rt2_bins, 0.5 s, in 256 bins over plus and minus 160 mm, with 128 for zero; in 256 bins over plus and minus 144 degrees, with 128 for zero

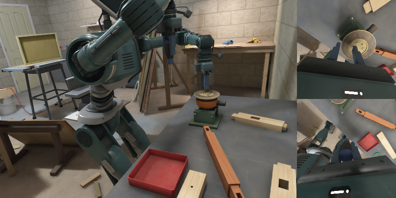R 312 -60 1128, 0 0 -100, 72 -69 0, 28. L 442 125 930, 1 1 -100, 32 -95 -1, 38. Base. Camera 464 -837 1227, -30 89 -34, 95 28 -10

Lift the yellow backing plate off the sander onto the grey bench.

0 128 128 128 128 128 128 254 126 128 125 128 128 128 166 128 128 128
